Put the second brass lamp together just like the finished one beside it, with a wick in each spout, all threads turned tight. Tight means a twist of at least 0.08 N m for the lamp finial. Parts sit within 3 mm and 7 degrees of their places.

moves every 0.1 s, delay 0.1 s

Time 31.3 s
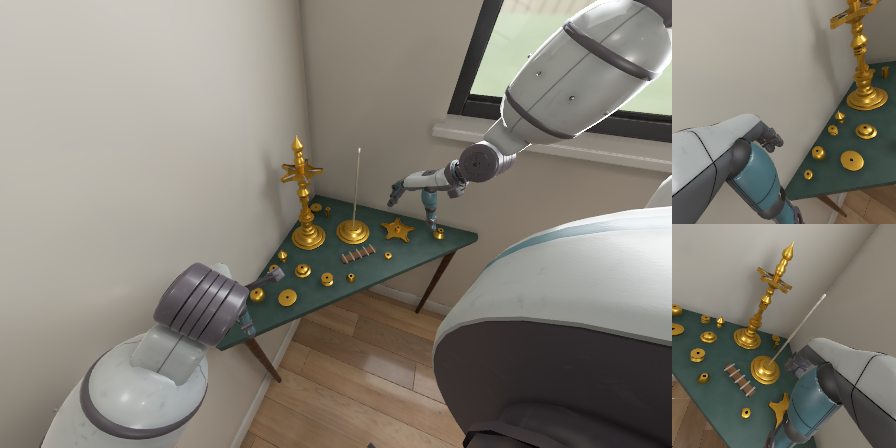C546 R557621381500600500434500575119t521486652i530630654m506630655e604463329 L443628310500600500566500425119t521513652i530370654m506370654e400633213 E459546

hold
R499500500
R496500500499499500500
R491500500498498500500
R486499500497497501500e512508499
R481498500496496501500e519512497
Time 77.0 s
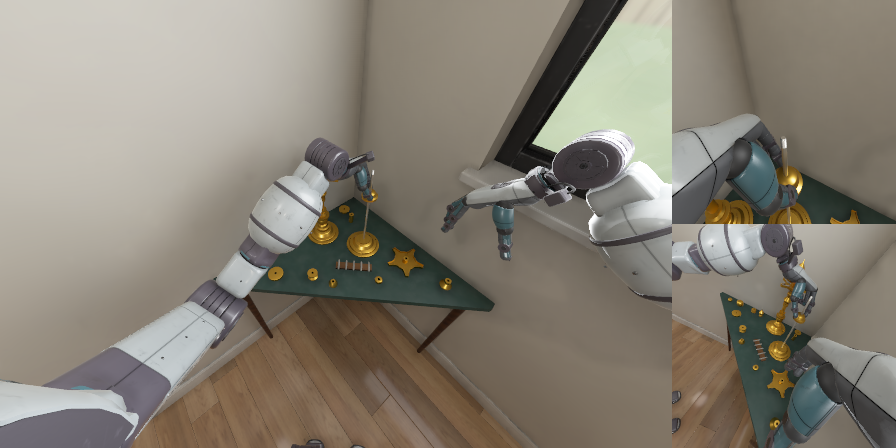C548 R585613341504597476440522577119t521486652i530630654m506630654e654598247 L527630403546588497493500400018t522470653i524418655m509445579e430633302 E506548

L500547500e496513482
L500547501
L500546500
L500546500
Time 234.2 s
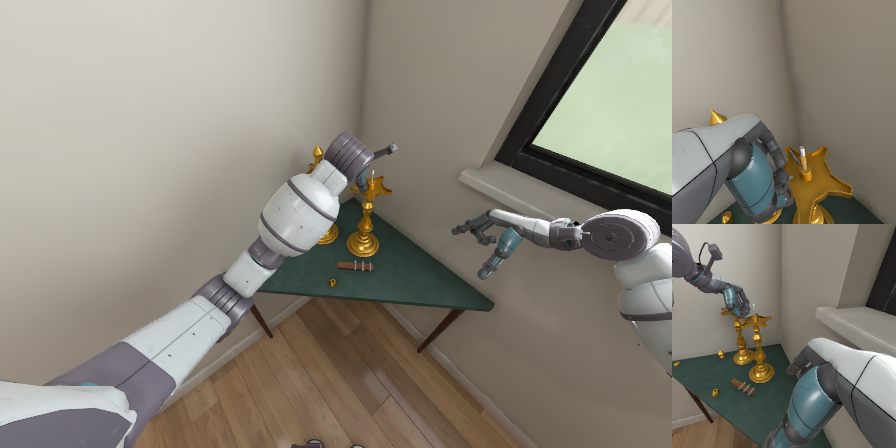C548 R586625341451587493485500599079t521489653i522622655m509554593e653606214 L518619399531594516535505406000t524454633i527429635m509446593e433632304 E506548

R472517505503489495500t500511500i500492499 L458494479500508499500e455503484
R470522507503488494500t500510500i500491500 L452499476499510499500e449504477
R471522509503488494500t500510500i500490500 L451502475499511499500
R473524510504488495500t500510496i499490496 L451505474498512499500
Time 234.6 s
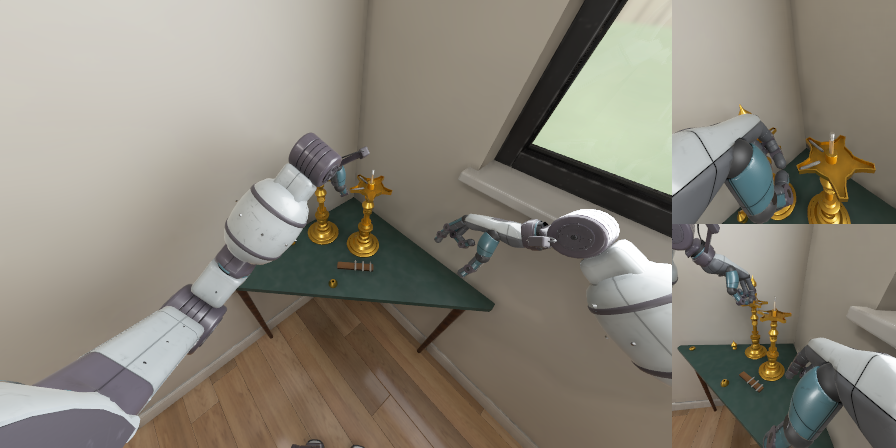C548 R576632342459590489469498595059t522504653i522612655m509554593e651610222 L502617391533593513525505403000t524454633i527429635m509446593e416633298 E506548

R474525511504488496500t501510490i500490491 L452507474498512499500
R476525512504488496500t502510485i502491486 L452508474498512499500
R477524513504488496500t502508485i503492484 L451509474498512499500
R478524513504488496500t501507489i502491489 L451509474498511499500
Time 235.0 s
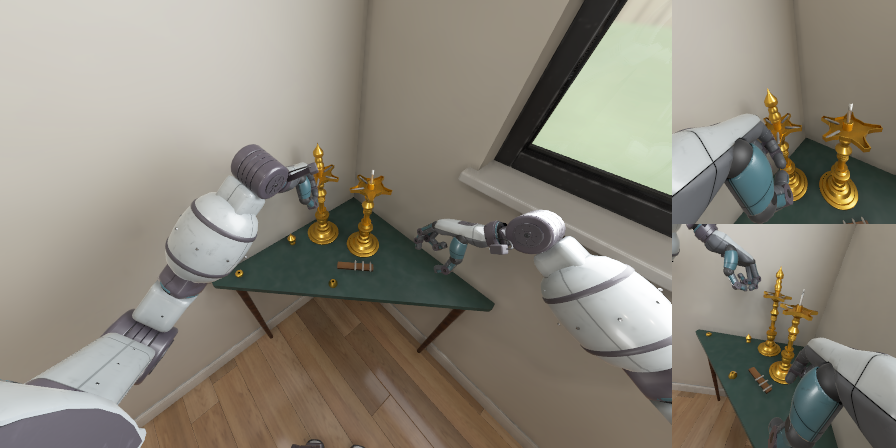C548 R565643347467594487452495588037t523518644i522597646m509554593e644617232 L481620379536593506508503400000t524454633i527429635m509445593e394633283 E506548

R479524514504488496500t501507494i502491495 L451510474499511499500
R480524514505488497500t500509497i501490499 L453511475499511499500
R480524514505488497500t500509499i501490500 L456510477498510499500
R482524514505488497500i501489500 L466507482498508499500
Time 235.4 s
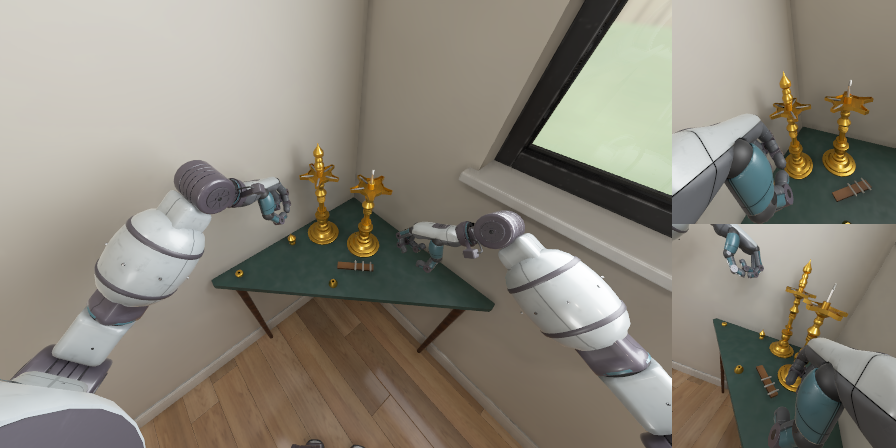C548 R556654353474596488437493577022t524528633i525586635m509554593e637623241 L461624367537593499491502400000t524454633i527429635m509445593e372627264 E506548

R483523515504487498500t500505500i501495500 L477505488499506500500
R484523515504487498500t500506500i501496500 L489504495499504500500
R484523516505488498500t500507500i500498500 L496502499
R484524516505488498500t500499499i500495498m500500499
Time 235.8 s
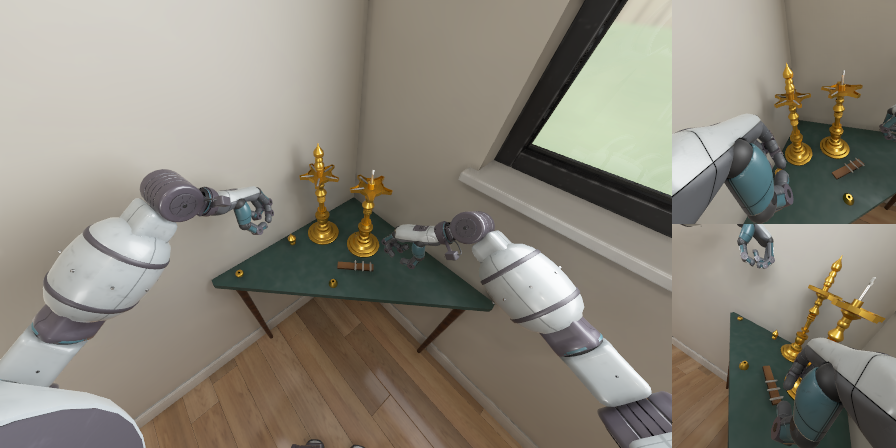C548 R548664359480597490423491563010t524536633i527577636m509554593e630627251 L450626362537593494482501402000t524454633i527429635m509445593e363622254 E506548

R484523515504487499500t500497500i500499500m500500501
R485522515504487499500t500499500
R486523514505488499500t500503501m500500501
R486524514505488499500t500505500
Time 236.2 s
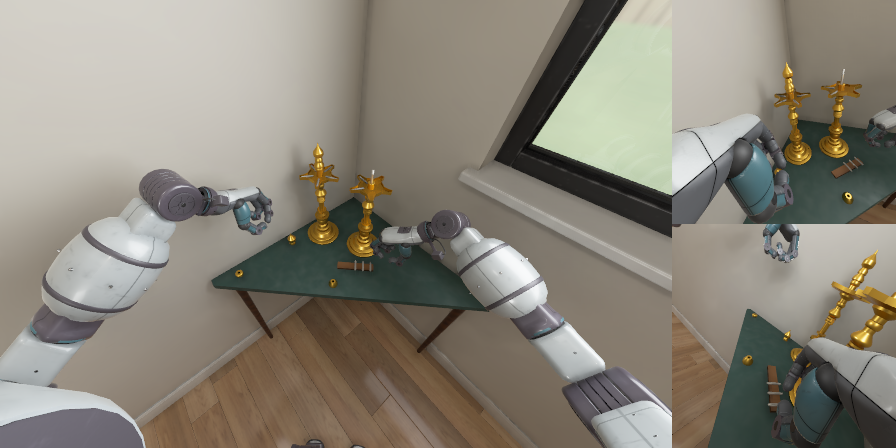C548 R541674366483598492412489546008t524536633i527574635m509554593e622630260 L450626361537593493482500402000t524454633i527429635m509445593e362621254 E506548

R486524514505488499500t500504498i500497498m500500499
R487524514505487500500t500502500i500501500
R488524513504488500500t500501500i500501500
R492521510503490500500
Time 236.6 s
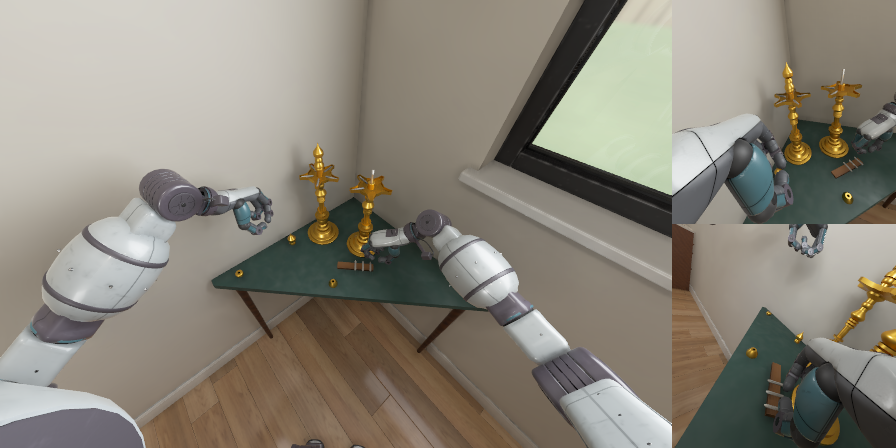C548 R535685372485599497405486527003t524541632i527574634m509554593e613632268 L450626361537593493482500402000t524454633i527429635m509445593e362621254 E506548

R495517505503493500500m500500501
R498509502
R500503500501499499500
hold
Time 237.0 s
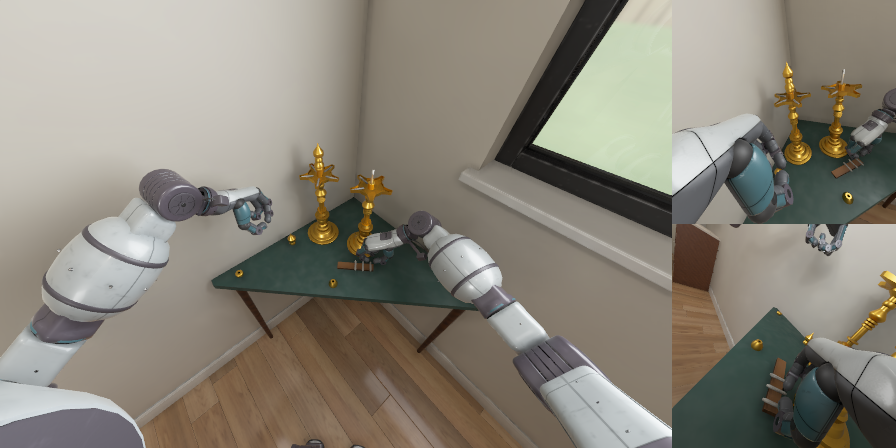C548 R533692375485599499403485516003t524541633i527575635m509554593e608633272 L450626361537593493482500402000t524454633i527429635m509445593e362621254 E506548

hold
hold
Re492507497
Re482514494
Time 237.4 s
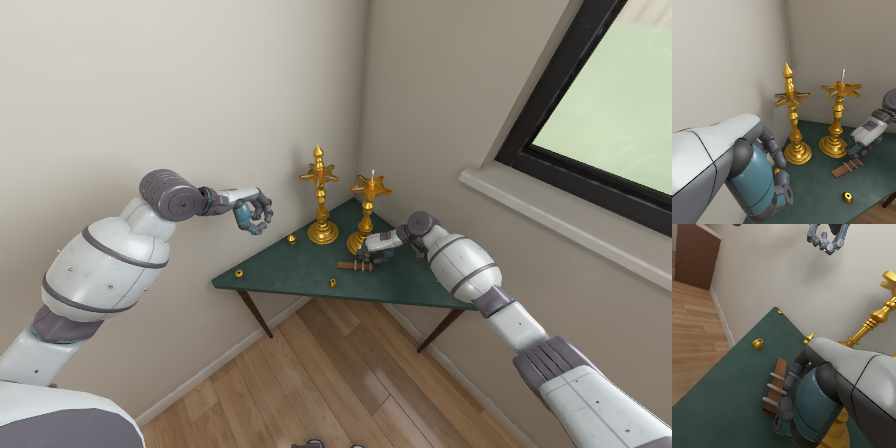C548 R533692375485599499402486516003t524541633i527575635m509554593e608632273 L450626361537593493482500402000t524454633i527429635m509445593e362622254 E506548

R499500500e475518492
R500499501500500500500e473518493
R500501500e472517493
Re470516493
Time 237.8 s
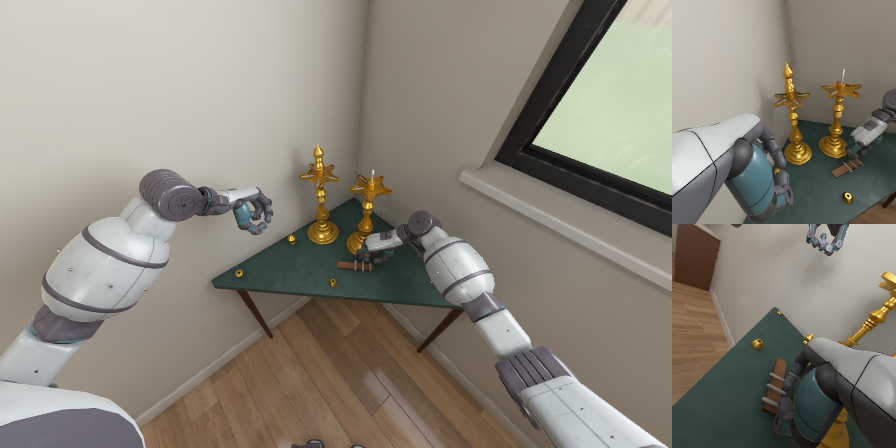C548 R533692375484599499402485516003t524541633i527575635m509554593e598639269 L450626361537593493482500402000t524454633i527429635m509445593e362621254 E506548

Re469514495
Re469513496
Re478508498
hold
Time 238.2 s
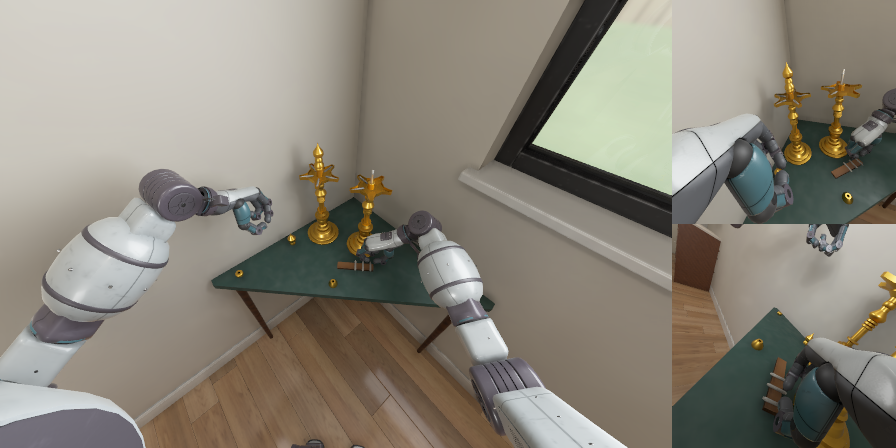C548 R533692375484599499402484516003t524541633i527575635m509554593e585646267 L450626361537593493482500402000t524454633i527429635m509445593e362621254 E506548

hold
hold
hold
R500503495
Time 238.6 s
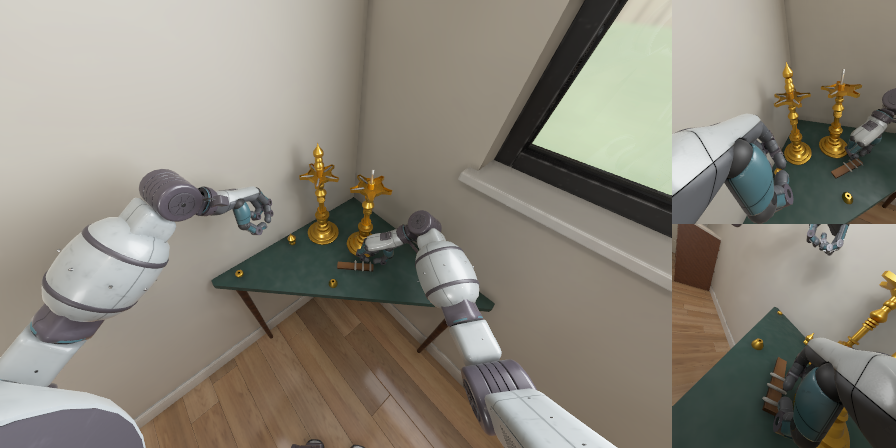C548 R533692375485599499402485516003t524541633i527575635m509554593e583646267 L450626361537593493482500402000t524454633i527429635m509445593e362622254 E506548

R499506491
R499510489
R499510491
R499511494
